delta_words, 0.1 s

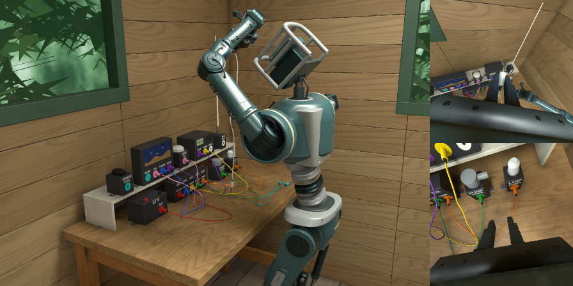R 171 579 1972, -42 87 27, 54 0 84, 27. L 76 45 1704, -38 54 75, 89 0 45, 12. Base. Camera 1559, -1 26 97, 100 3 0

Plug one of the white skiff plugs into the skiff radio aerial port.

R away 1 tipaway 0 L right 1 away 1 tipaway 0 close 12 B500490500
